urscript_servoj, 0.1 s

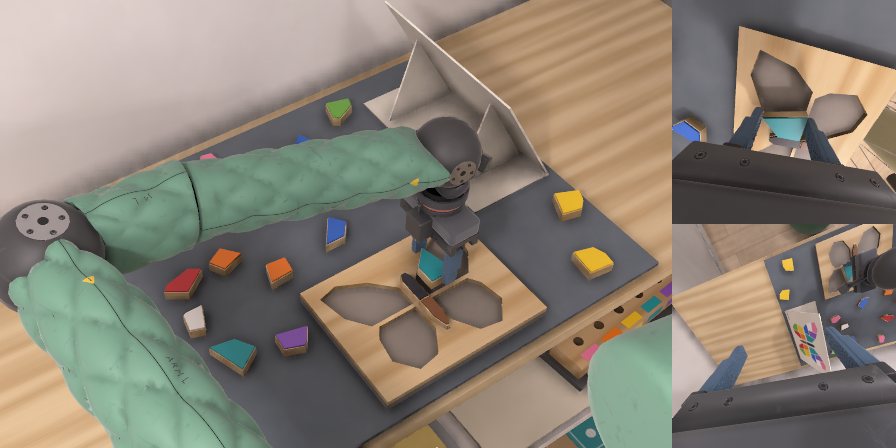R joints -19 131 33 106 129 -86 33, 666 -391 430, 0 0 -100, 0 100 0, 110. L joints 96 18 -101 110 -88 79 8, 623 -125 55, 0 0 -100, -99 -11 0, 58. Torso joints 561. Camera -71 392 1092, 59 -31 -75, -46 -89 0
servoj([-0.3271, 2.2915, 0.5680, 1.8445, 2.2508, -1.5050, 0.5771]) # right
rq_move(0) # right
servoj([1.6743, 0.3070, -1.7598, 1.9266, -1.5398, 1.3828, 0.1442]) # left
rq_move(121) # left
set_torso([0.561])

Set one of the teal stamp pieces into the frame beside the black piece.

servoj([1.6684, 0.3053, -1.7644, 1.9254, -1.5470, 1.3791, 0.1456]) # left
rq_move(130) # left
